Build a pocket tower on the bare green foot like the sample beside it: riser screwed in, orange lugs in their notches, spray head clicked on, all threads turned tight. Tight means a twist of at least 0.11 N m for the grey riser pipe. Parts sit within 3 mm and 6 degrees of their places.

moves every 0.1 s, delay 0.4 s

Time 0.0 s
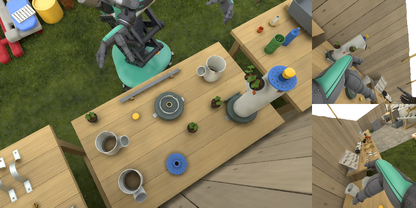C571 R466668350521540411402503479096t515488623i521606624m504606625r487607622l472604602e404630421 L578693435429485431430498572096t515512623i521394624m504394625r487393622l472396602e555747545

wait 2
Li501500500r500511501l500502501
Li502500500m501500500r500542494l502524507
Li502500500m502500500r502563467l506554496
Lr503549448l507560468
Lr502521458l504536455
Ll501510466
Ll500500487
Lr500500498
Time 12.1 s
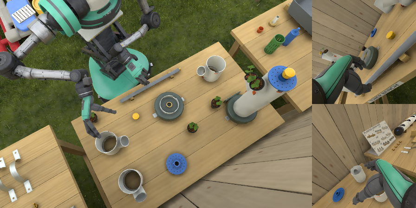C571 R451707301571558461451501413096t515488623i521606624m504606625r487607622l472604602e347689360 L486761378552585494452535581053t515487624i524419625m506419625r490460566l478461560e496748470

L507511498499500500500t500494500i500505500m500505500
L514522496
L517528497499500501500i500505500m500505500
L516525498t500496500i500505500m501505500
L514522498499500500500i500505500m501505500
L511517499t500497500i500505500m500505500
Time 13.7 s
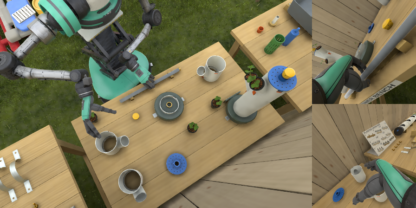C571 R451707301571558461451501413096t515488623i521606624m504606625r487607622l472604602e347689360 L495775376552585493452536580022t515474624i524437626m507436626r490460566l478461560e498750475

Lt501492498i499508498m499505499r500500499l501500499
Lt502485495i498512496m499509497r500500497l501500497
Lt502481493i498513495m499510496
Li498511496r500500497l501500497
Lt502480493i498512496m500509496r500500497
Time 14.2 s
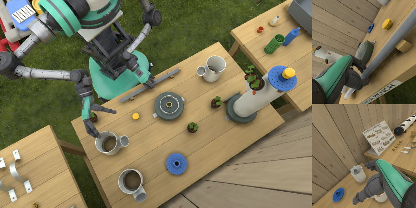C571 R451707301571558461451501413096t515488623i521606624m504606625r487607622l472604602e347689360 L495775376552585493452536580017t515469625i524438626m507435625r490460566l478461560e498750475

Lr500500497l501500498
Lr500500497l500500498
Lt502479492i498513495m500510496r500500497l500500498
Lt502478492l500500498
Lm499510496r500499498l500499498
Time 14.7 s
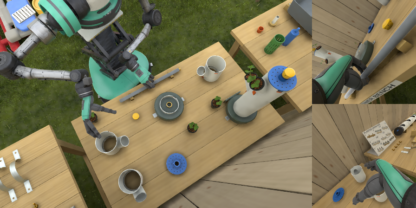C571 R451707301571558461451501413096t515488623i521606624m504606625r487607622l472604602e347689360 L495775375552585493452536580013t515468624i524441625m506438625r490460562l479461555e498750475

Lt502478492
Lt502475490i497514495m499512495r500499499l500499499
L499492501t503474490i497515495r500499499l500499499e503497498
L500480501e505496496
L502470502497498499500t503474489r499499499l500499499e506496496
L504466504494496498500e505497499
L507470507489494497500
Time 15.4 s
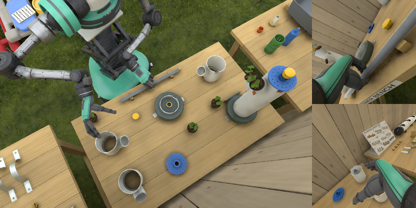C571 R451707301571558461451501413096t515488623i521606624m504606625r487607622l472604602e347689360 L495775375552585493452536580013t515467624i524441625m506438625r490459558l479459552e498750475

L509480509486493496500i496514494r500498499
L510490510484493496500
L510491509482493497500
L511492510482493499500
L510492510482493500500
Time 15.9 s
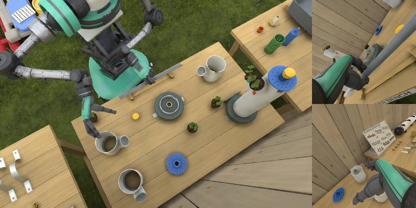C571 R451707301571558461451501413096t515488623i521606624m504606625r487607622l472604602e347689360 L497761378555583487449546573012t515468624i525442626m507438625r490458556l478458551e501748476

L511492509482494501500
L511490508481495502500e505500513
L512488506481496503500
L513486505482496504500
L514484504482497506500
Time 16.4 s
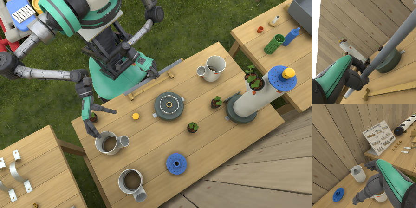C571 R451707301571558461451501413096t515488623i521606624m504606625r487607622l472604602e347689360 L502757381559575471443564551012t515468624i524442626m506438625r490457556l478458551e502750483

L514480502482498507500
L516477499482500508500
L517473496483501509500e510495505
L519468493484502510500e512493501
L521461489485503511500e512492497
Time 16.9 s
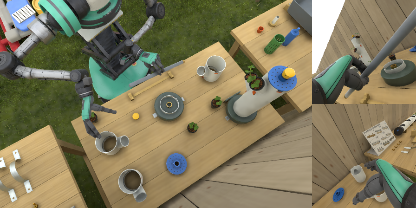C571 R451707301571558461451501413096t515488623i521606624m504606625r487607622l472604602e347689360 L509749384556566449434572521012t515468624i524442626m506438625r490457556l478458551e504750490

L522456484486504511500e510492492
L522454481487505512500e509491485
L520455477488504513500e507491478
L516459474488502514500e502492470
L511465472489499515500e496493464
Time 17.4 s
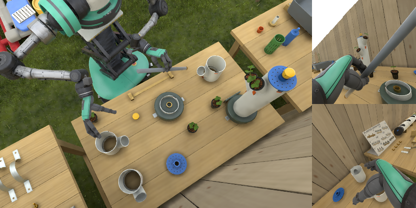C571 R451707301571558461451501413096t515488623i521606624m504606625r487607622l472604602e347689360 L517735380544558432424565505012t515468624i524442626m506438625r490457556l478458551e509747491

L506472471490497516500e493492461
L501479471491495516500e496486461
L497486471491493515500e501480463
L495490471491491515500e497480463
L493492471492491515500e487485463
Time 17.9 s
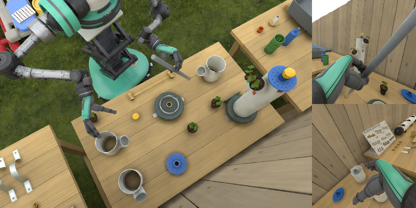C571 R451707301571558461451501413096t515488623i521606624m504606625r487607622l472604602e347689360 L526714368528550418411545498012t515467624i524442626m506438625r490457556l478458551e511743479

L492497472492491515500e479490466
L492504474493492514500e481491473
L494511480494494510500e491492484
L497516490497497505500e500496496
L500515498499499502500e502501503
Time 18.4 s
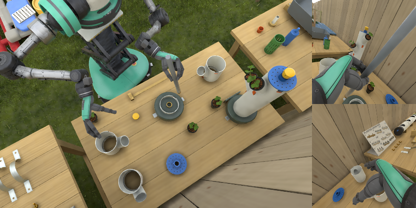C571 R451707301571558461451501413096t515488623i521606624m504606625r487607622l472604602e347689360 L524706352524544414403517482012t515467624i524442626m506438625r490457556l478458551e507735459

L500509501
L500503500
hold
hold
hold
